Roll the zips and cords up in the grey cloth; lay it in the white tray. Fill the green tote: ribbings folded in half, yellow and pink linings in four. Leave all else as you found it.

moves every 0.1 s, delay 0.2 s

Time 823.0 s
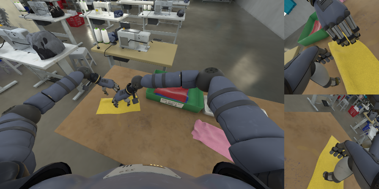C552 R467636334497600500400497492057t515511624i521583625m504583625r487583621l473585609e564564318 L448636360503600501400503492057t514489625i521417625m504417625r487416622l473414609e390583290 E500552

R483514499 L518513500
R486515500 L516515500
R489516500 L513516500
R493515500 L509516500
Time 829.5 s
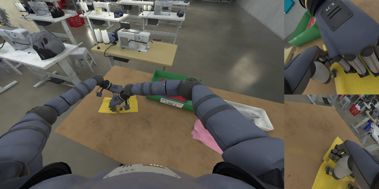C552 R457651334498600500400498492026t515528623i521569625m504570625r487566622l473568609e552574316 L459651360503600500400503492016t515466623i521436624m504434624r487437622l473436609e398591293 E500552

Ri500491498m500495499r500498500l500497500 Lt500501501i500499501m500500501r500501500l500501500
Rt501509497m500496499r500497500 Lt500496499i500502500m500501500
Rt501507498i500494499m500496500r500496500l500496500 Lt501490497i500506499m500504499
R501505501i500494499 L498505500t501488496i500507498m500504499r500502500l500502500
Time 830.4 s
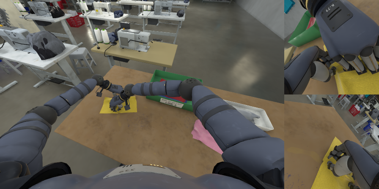C552 R457651334497600500400497492006t516540621i521561624m504561624r487559622l473561609e552575316 L458651360503600500400503492006t516459621i521439624m504437624r487440622l473438609e398591293 E500552

Rt499495502i500499500r500499500 Lt500503501
Rt500495502 Lr500501500l500501500
Ri500500501r500499500l500499500 Lt499504502i500499501m500499501
Rt500495502i500501501 Lt499504502
Rr500499500 Lt499504502
Ri500501500r500499500l500499500 Lr500501500l499501500
hold
Rr500499500 Lt500504501
R502505500m500500501 Lm500501500r500501500
R502503500r500501500l500501500 L499502500t499505501r500499500l500499500
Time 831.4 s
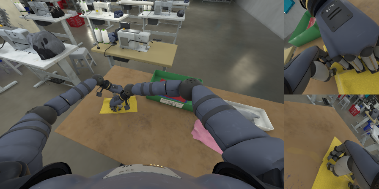C552 R457651334497600500400497492008t515538623i521560625m504562625r487557622l473558609e552575316 L458651360503600500400503492009t516462623i521439625m504437625r487442622l472440609e398591293 E500552

R502500500t500497501i500498500m500497500r500503500l500503500 L499500500t499504502i500502501m500503501r500498500l500498500
R501500500t500503499m500499499r500501500l499500500 L499500500t500499500i500501500m501500500r500499500l501500500
Rt501511497i499495499m500497499r500499500l500499500 L499500500t501490497i500505498m500502499r500501500l500501500
R500500500t501514496i499494498m500497499 Lt502483494i500509497m500504498r500503500l500503500
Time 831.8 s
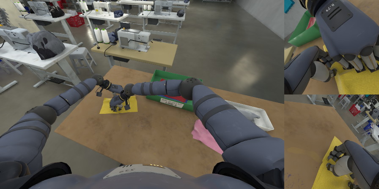C552 R457651334498600500400498492008t515537623i521560625m504560625r487558622l473560609e552574316 L459651360503600500400503492010t515464624i521439626m504439625r487441622l472439609e398590292 E500552

Rt502513496i499494498m500497499 Lr500503500
Rt502512495i500493497m500496498r500498500l500498500 Lt501488495i500507498m500504499
R500500500i500492497 L500500500t501488495
Rt502512495 Li499508497l500501500
Lm500503499
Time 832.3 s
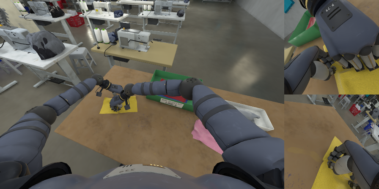C552 R457651334498600500400498492000t516544622i521558624m504558624r487555622l473557609e552574316 L458651360502600500400502492000t516457622i521442625m504441624r487444622l472442609e398590292 E500552

Rm501496499
Lt501488495r500501500
L500500500m501503499
hold
Rr500499500
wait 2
R500498500 L500498500
R500495500 L500496500
R500492500 L500493500
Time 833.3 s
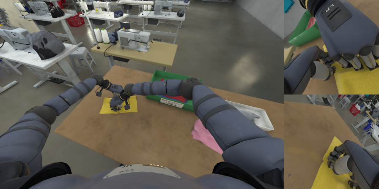C552 R457650334498600500400498492000t516544622i521558624m504558624r487554622l473557609e552574316 L458650360502600500400502492000t516456622i521442625m504441624r487445622l472443609e397590292 E500552

R500490500 L501491500m500503499
R501488501i500491497 L501488500t501488495
R501486500 L500486500
R500483500 L499483500
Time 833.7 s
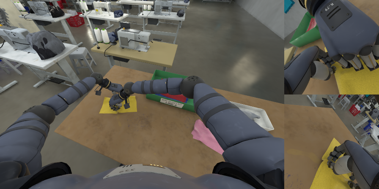C552 R457646334498600500400498492000t516544622i521558624m505558625r487554622l473557609e553571316 L458647360502600500400502492000t516456622i521442625m504442624r487445622l472443609e397589292 E500552

R500481500 L500480499l500501500
R500478500l500499500e502482504 L500478499500501500500
R500475500500501500500e502481504 L500476500
R500474500e503483503 L500473500500501500500
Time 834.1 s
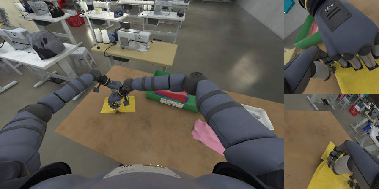C552 R457637334498600500400498492000t516544622i522558625m505558625r487554622l473556610e555566318 L458637360502600500400502493000t516456622i521442625m504442624r487445622l473443609e395586293 E500552

R501474500e505484502 L500473500
R501472500500501500500e505482502 L500473500500501500500i500509497
R501472500e503482502 L500472500
R500473500e503483501 L500472500500501500500
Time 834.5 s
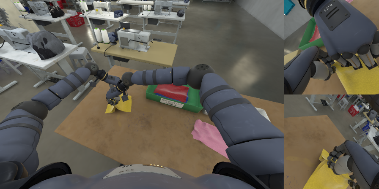C552 R458627334498600500400498494000t516544622i522558625m505558625r487554622l473556609e557558319 L458627360502600500400502494000t516456622i521442625m504442624r487445622l473443609e393581294 E500552

R500472500499501500500 L500472500m500503499
R500472500 L500473500500501500500
R502473500500501500500 L500473500
R503473503502501500500 L501473503501501500500
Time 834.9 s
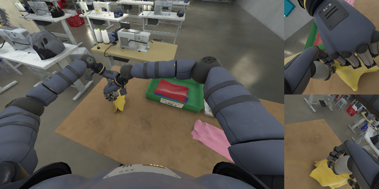C552 R458616334498600499400498495000t516544622i522558625m505558625r487554622l473556609e558552319 L458616360502600500400502495000t516456622i521442625m504442625r487445622l473443609e392577295 E500552

R504475506 L503474506502501500500t501487495
R505477510503501500500e504484499 L505477510503501501500
R507480512504501500500 L506480511503500501500e506489510
R507483512504500500500 L506483512503500500500m500504499r500501500
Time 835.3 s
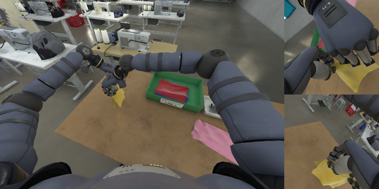C552 R459604337498600503400498496000t516544622i522558625m505558625r487554622l473556609e560545319 L459604362502600503400502496000t517456622i521442625m504442625r487445622l473443609e393573298 E500552

R507484511503500500500 L506484512504500500500
R506487511503500500500 L506487511504501500500m500504498
R506489510504501500500 L506489510504501500500i499510497l500501500
R505491509503501500500 L505491509503500500500
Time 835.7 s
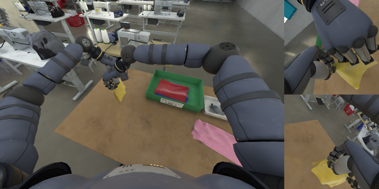C552 R462597342498600508400498497000t516544622i522558625m505558625r487554622l473556609e563541318 L462597367502600508400502497000t517456622i521442625m504442625r487446622l473443609e396569302 E500552

R504492508503500500500 L504492508503500500500
R504493507 L503493506
R504495505502500500500 L503494505502500500500
R503496504 L502496505
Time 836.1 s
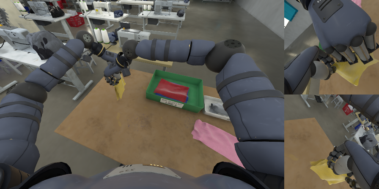C552 R464594346498599512400498497000t516544622i522558625m505558625r487554622l473556609e564539318 L463594371502599512400502497000t516456622i521442625m504442624r487446622l473444609e399567304 E500552

R501497503501500500500 L502497503501500500500
L501499501501500500500
hold
hold
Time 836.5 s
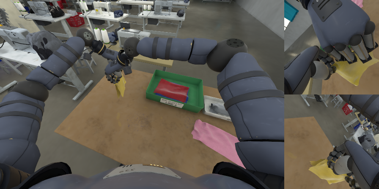C552 R465593347498599514400498497000t516544622i522558625m505558625r487554622l473556609e564539318 L464593372502599514400502497000t516456622i521442625m504442624r487446622l473444609e400567304 E500552

L500500500
hold
hold
hold
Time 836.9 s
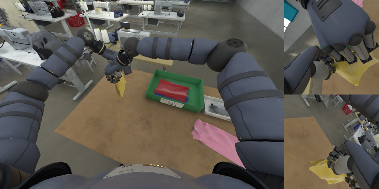C552 R465593347498599514400498497000t516544622i522558625m505558625r487554622l473556609e564539318 L464593373502599514400502497000t516456622i521442625m504442624r487446622l473444609e400567304 E500552

hold
hold
hold
hold
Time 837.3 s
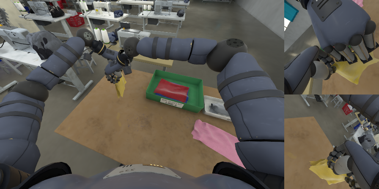C552 R465593347498599514400498497000t516544622i522558625m505558625r487554622l473556609e564539318 L464593372502599514400502497000t516456622i521442625m504442624r487446622l473444609e400567304 E500552

hold
hold
hold
hold
